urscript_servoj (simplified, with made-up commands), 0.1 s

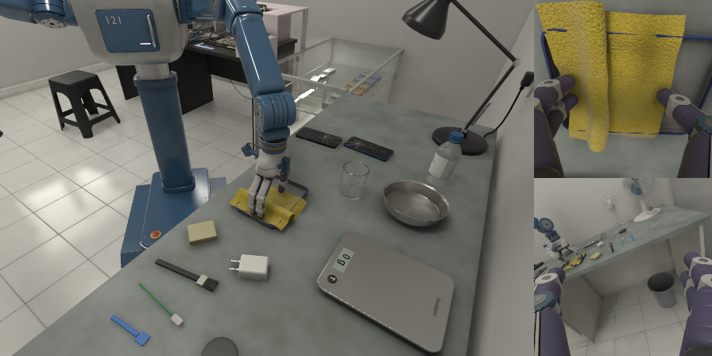R joints 128 61 101 69 -55 -50, 575 -311 951, 68 72 -11, 64 -67 -37, 126, tips 0 -75 146, 12 74 147, -12 74 147. L joints 106 13 50 -4 -54 -55, 672 347 820, 0 0 -100, -71 71 0, 89, tips 0 47 145, 12 -59 146, -12 -59 146. Torso joints 706. Camera 1218 226 1316, -77 15 -61, 18 98 2
right: servoj([2.2418, 1.0612, 1.7649, 1.2077, -0.9631, -0.8666])
right: rq_move(0)
right: set_thumb([0.000, -0.075, 0.146])
right: set_index([0.012, 0.074, 0.147])
right: set_middle([-0.012, 0.074, 0.147])
left: servoj([1.8439, 0.2280, 0.8789, -0.0657, -0.9425, -0.9678])
left: rq_move(75)
left: set_thumb([0.000, 0.047, 0.145])
left: set_index([0.012, -0.059, 0.146])
left: set_middle([-0.012, -0.059, 0.146])
set_torso([0.706])

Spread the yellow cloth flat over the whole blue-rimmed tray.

right: servoj([2.2387, 1.0534, 1.7649, 1.2163, -0.9652, -0.8698])
left: servoj([1.8332, 0.2309, 0.8677, -0.0552, -0.9405, -0.9762])
left: rq_move(71)
left: set_thumb([0.000, 0.049, 0.147])
left: set_index([0.012, -0.060, 0.147])
left: set_middle([-0.012, -0.058, 0.146])
